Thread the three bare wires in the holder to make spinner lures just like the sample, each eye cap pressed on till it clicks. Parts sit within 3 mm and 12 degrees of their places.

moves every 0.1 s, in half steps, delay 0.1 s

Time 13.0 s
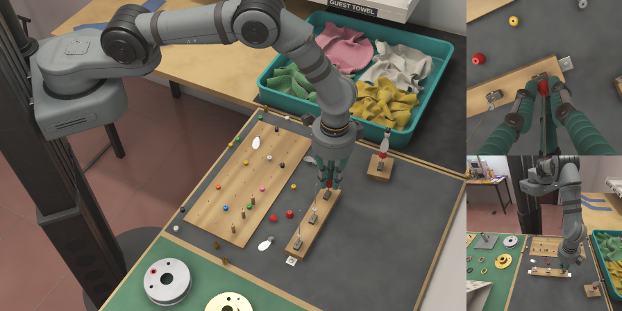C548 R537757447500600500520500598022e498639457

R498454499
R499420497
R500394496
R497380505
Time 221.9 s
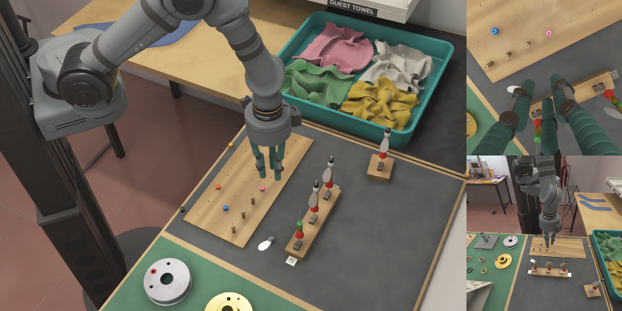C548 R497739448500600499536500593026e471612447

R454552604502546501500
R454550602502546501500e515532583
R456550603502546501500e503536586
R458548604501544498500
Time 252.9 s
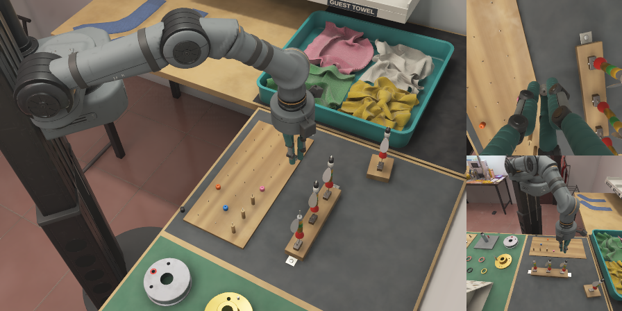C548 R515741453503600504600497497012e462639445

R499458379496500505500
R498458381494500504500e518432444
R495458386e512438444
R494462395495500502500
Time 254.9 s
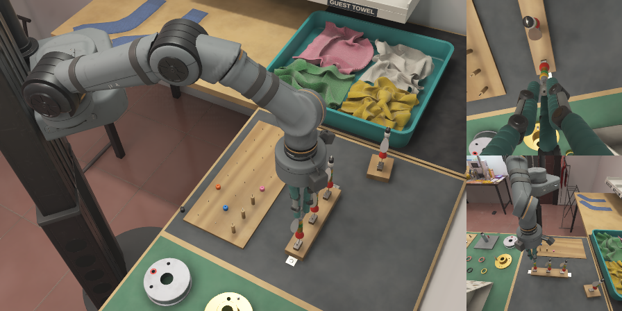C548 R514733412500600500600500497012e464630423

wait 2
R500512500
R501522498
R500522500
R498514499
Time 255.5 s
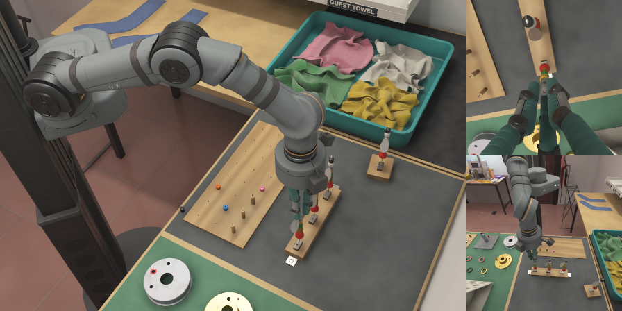C548 R514736412500600500600500497012e464632423

R498508499
hold
R500500500499500502500
hold
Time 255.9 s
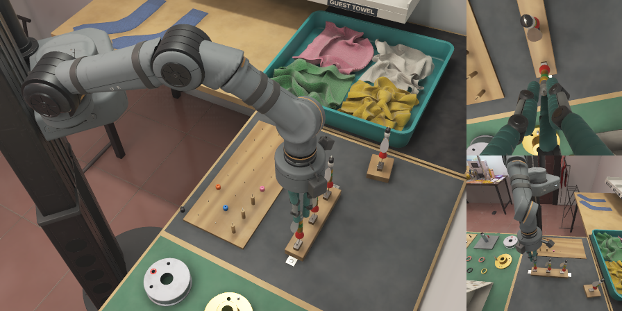C548 R514737412500600500600500497012e465632423

hold
R498500499500500500518
hold
hold
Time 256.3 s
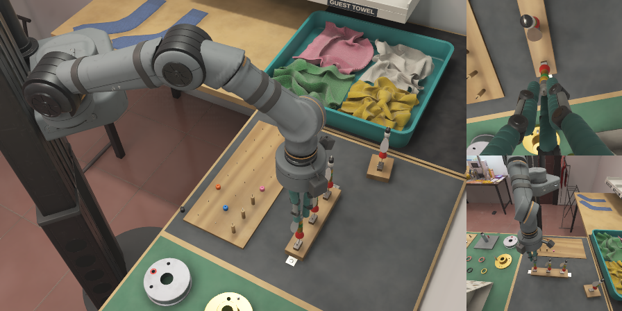C548 R514737411500600500600500497016e465632423

hold
hold
hold
R502500501500496500500
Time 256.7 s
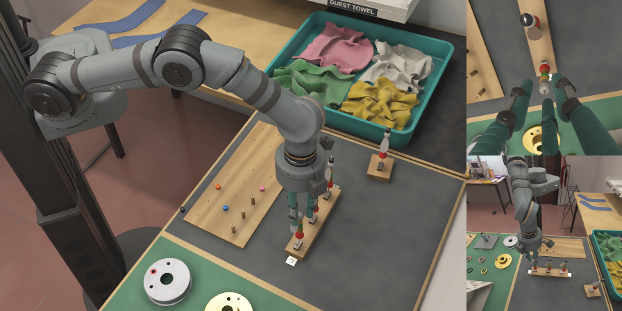C548 R514737411500600500600500497030e465632423

R502500501500470500500
R500498500500442500500
R500500500500424500500e496502500
R500502500500424500500
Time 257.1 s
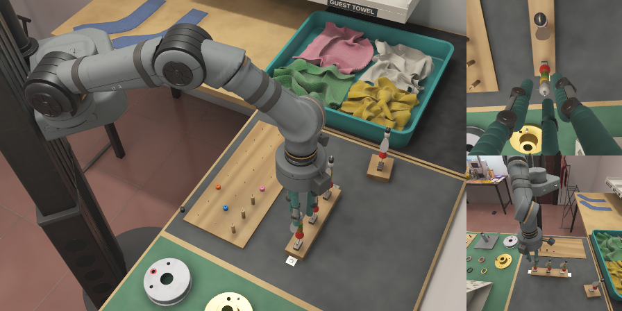C548 R514737412500600500596500527030e465632423

R497504501500442500500
R499506502500462500500
R500512500500482500500
R500516500
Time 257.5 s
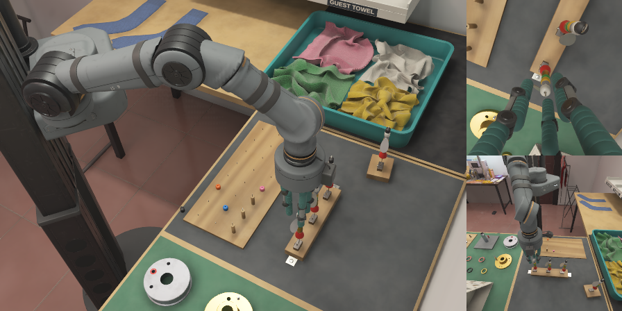C548 R514738412500600500579500561030e465633423

R500516500
R500514500
R501508498
hold
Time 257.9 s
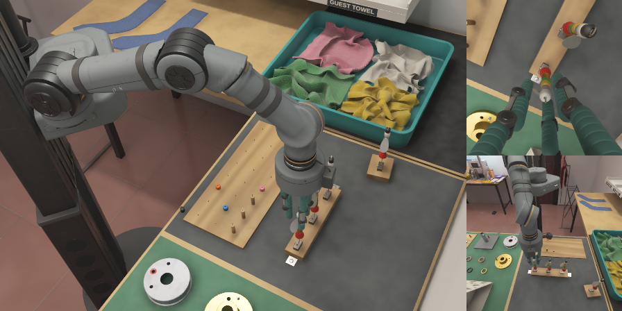C548 R514741412500600500579500562030e466635423

hold
hold
R499502502500500500485
R499506502500496500500
R500504500500480500500
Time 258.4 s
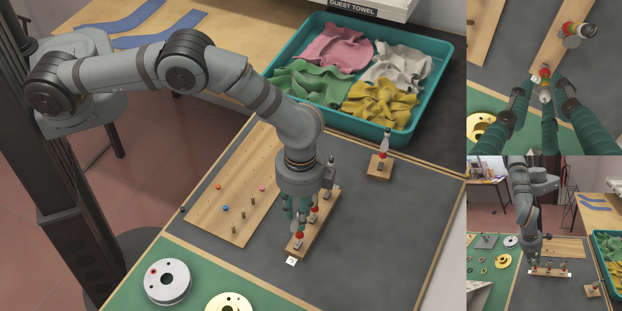C548 R514742412500600500578500562026e466635423

R501500498500464500500
R503500499500454500500
R502500501500454500500
R502498501500472500500
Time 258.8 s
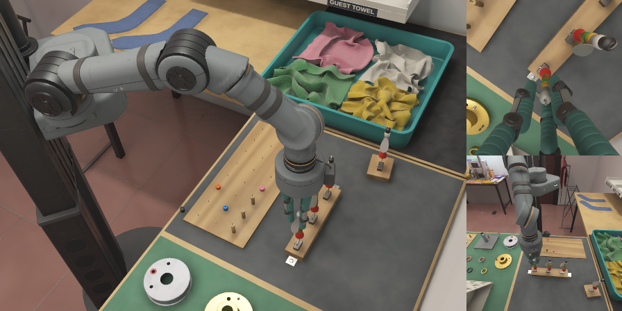C548 R514742412500600500556500583020e467635423

R502498501500490500505
hold
hold
hold
hold
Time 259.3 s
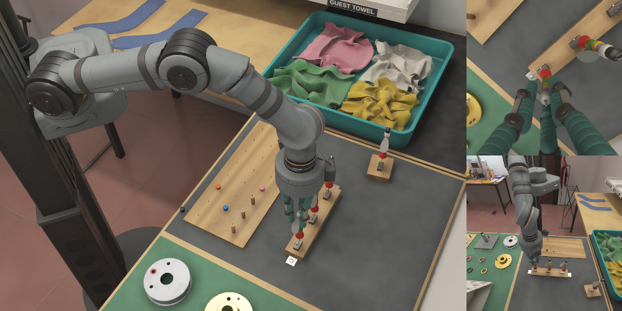C548 R514742412499600500552500586019e467634423

R505500498501502498514
hold
R503500499500496500500
R503500499500492500492
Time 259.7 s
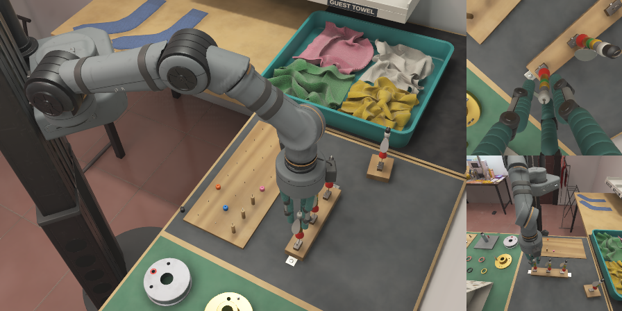C548 R514742412500600500552500586033e467635423

R500500500500494500500
hold
R500500500
hold
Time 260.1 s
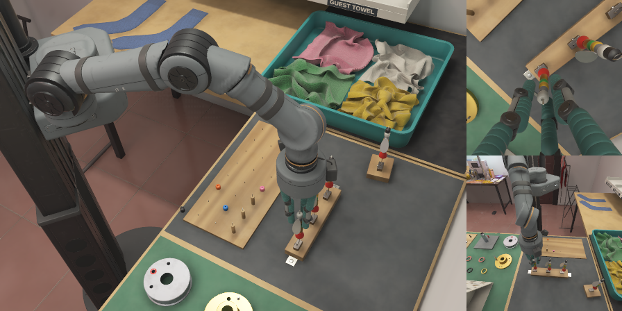C548 R514742412500600500548500588022e467635423

hold
hold
R498470499
R492440503e480462504
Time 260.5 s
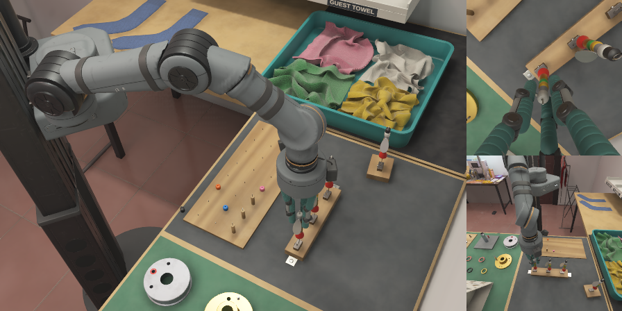C548 R515740412500600500548500587021e467633423

R471426515500504500500e466438510
R444436528500506500500e458418517
R418480540499512502500e460422523
R400528549501518503500e472448522
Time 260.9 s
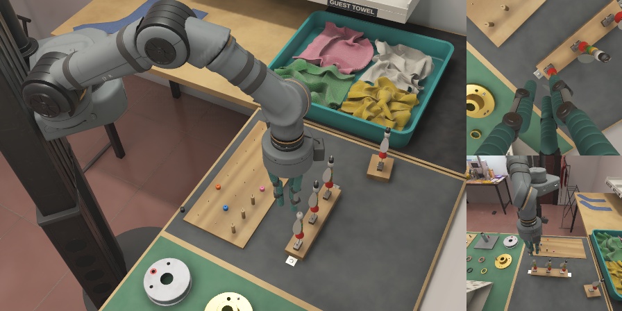C548 R504729417501600500553500585022e458618426

R398550550501522503500e488466521
R400552545501524503500e496478518
R398552544501526503500e505488518
R398554544502528501500e510502516
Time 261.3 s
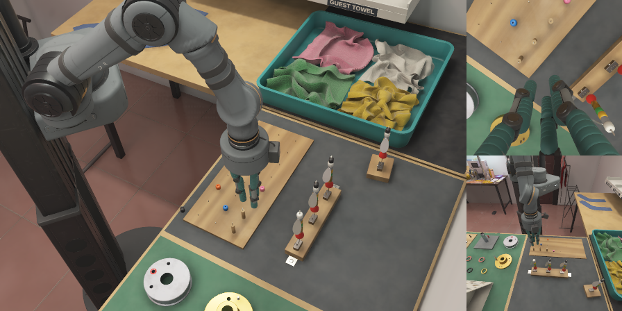C548 R481740427500600500567500574021e456612431

R406550543502526501500
R410546543499524502500
R408550542499524502500e515538529
R407556539500524500500
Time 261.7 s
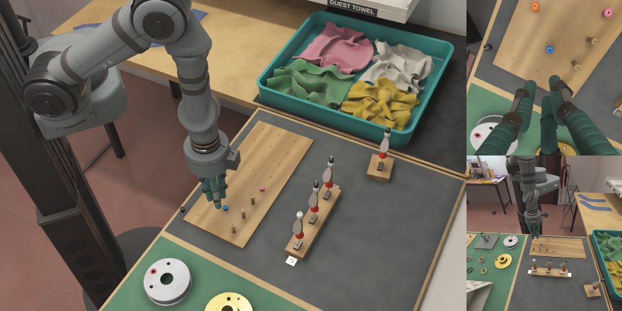C548 R461751436500600499580500560022e459618436

R406558541502522501500
R410552543502516501500
R431544536502512501500
R458536522
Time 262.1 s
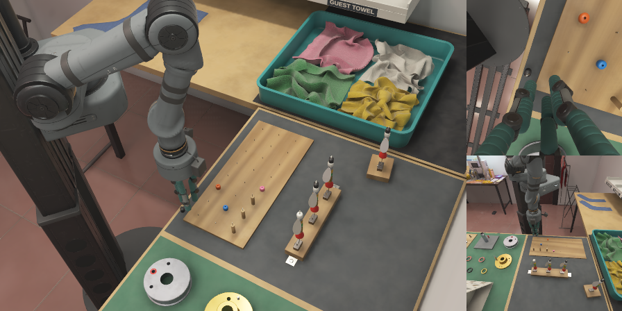C548 R443762444500600499587500549022e459632447

R480522508502504501500
hold
R500500500
hold
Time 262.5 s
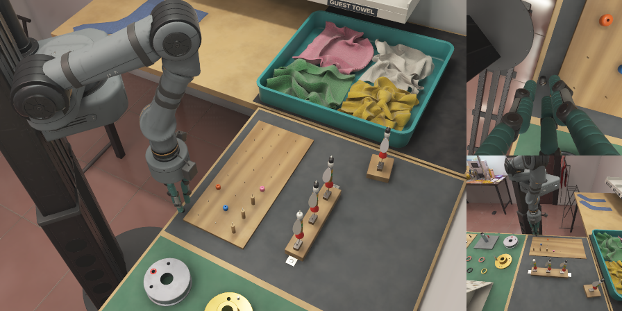C548 R440765445500600500588500547022e459635448

hold
R498514504
R495534506e516542512
R494538504e526552510
R497530501e520540505
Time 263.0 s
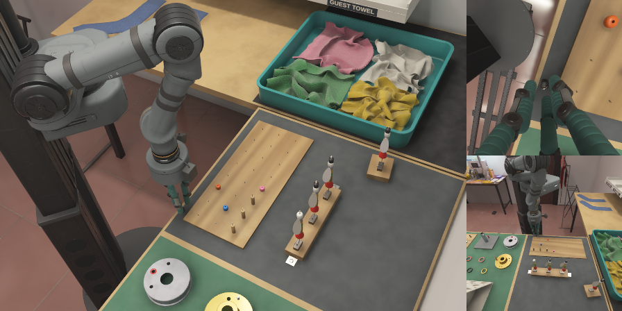C548 R439770446500600500588500547022e462642450

R499518502e511522505
R497508501
hold
hold
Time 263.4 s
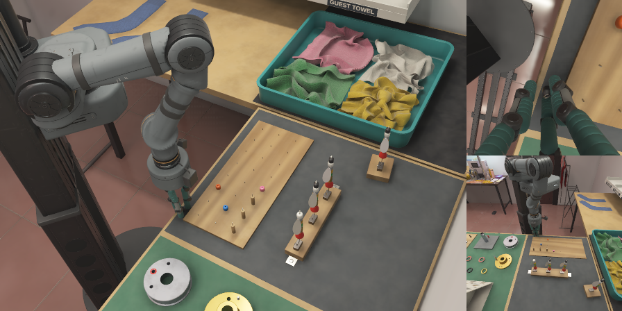C548 R439773446500600500588500547021e463646450

R500500500500498500490
R500500500500500500479
R500500500500500500500
hold
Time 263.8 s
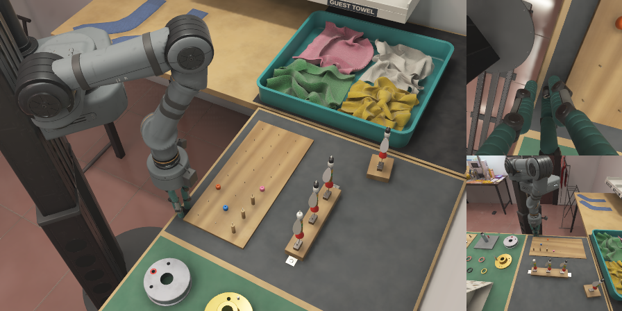C548 R439773446500600500588500547014e463646450

hold
hold
hold
hold
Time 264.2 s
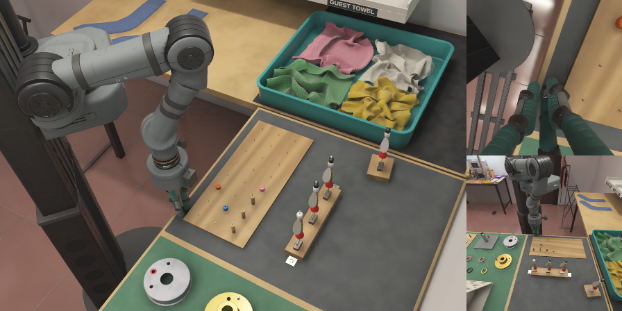C548 R439773446500600500588500548012e463646450

R504494497
R512472490500496500500
R528450480500492500500
R555438469499484502500
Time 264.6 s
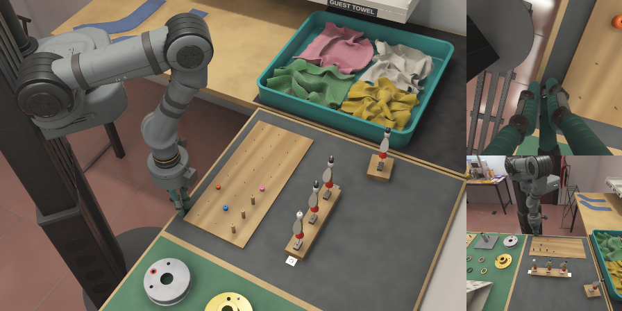C548 R441769444500600500587500549011e463638446

R579436461499478502500
R594440457500472500500
R597442456500468500500
R599442453498464499500
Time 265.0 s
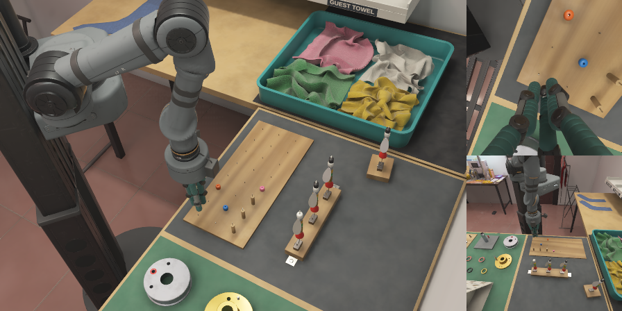C548 R458755436500600501577500564011e464621434

R599442453498462499500
R599444453500462500500
R596444454500462500500
R597446452498462499500
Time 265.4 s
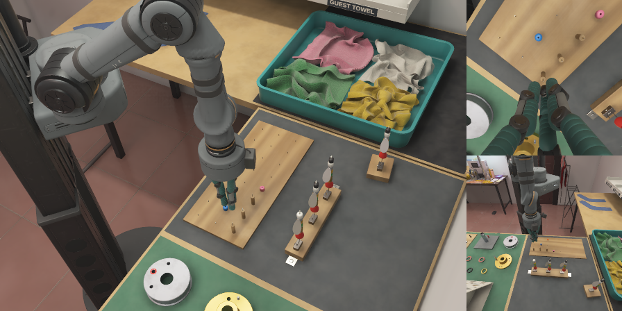C548 R479743426500600501556500583011e463612429

R599448453498464499500
R598448454498466499500
R597450456498470499500
R592460458498474499500
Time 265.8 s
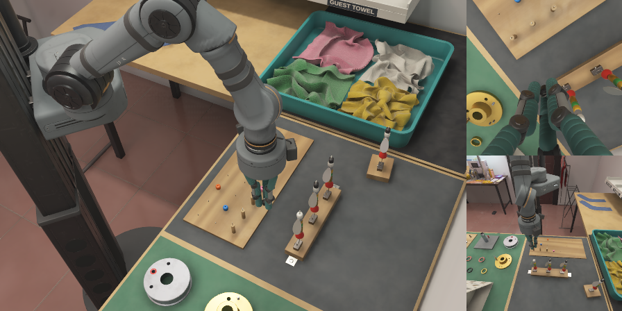C548 R500731417500600501533500595011e466611426

R579478465498480499500
R551506478498490499500
R523522489499496497500
R507516495499498497500
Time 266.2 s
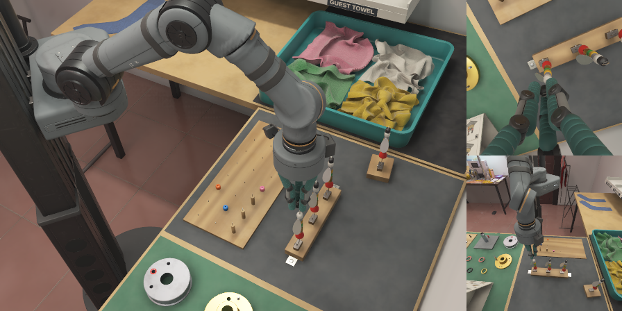C548 R514729411499600500521500598011e472617425

R501504498
hold
hold
R501502503
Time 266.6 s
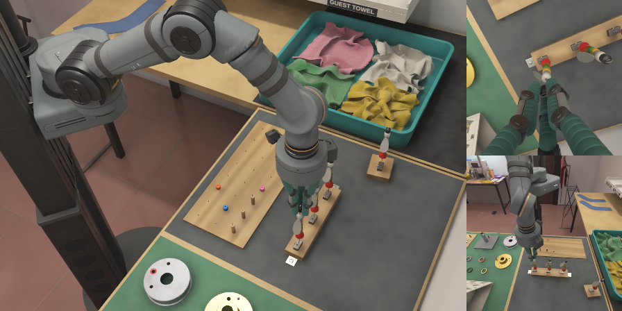C548 R514730410500600500521500598011e472617425

R500506504
R498508508
R498510508
R499510506e497510501
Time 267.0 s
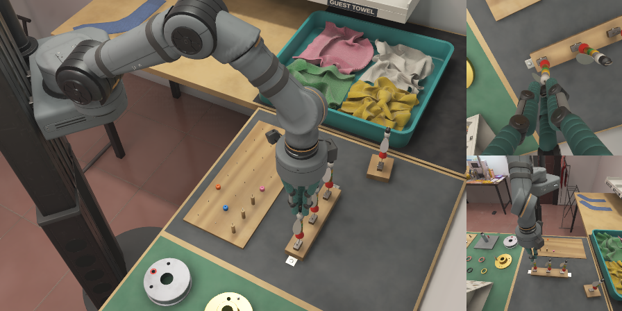C548 R514731411500600500520500598011e473618425

R499512502
R498512499
R500500500
hold
